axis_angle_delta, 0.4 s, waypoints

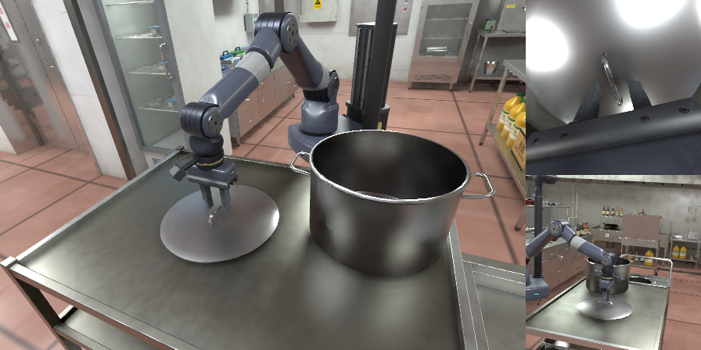R 559 357 936, 0 0 -100, 69 -72 0, 40. Camera 634 944 1363, -28 -81 -51, -93 36 -6

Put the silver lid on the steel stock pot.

position: -0.2 0.1 -1.4; rotation: 0.87 0.04 0.48 0.3
